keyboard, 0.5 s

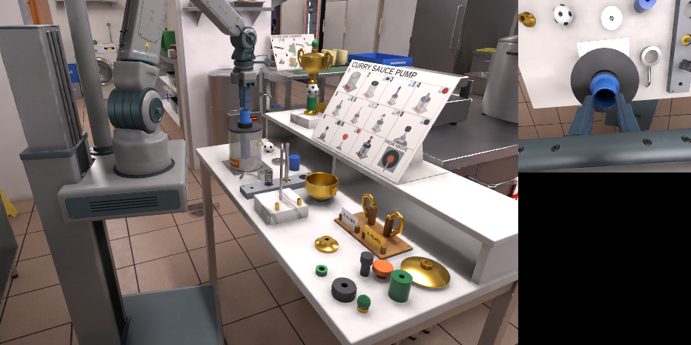R -52 292 1230, 0 100 0, 41 0 -91, 27. Base. Camera 527, 0 41 91, 100 0 0

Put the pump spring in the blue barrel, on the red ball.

> d23 r22 s58 z14
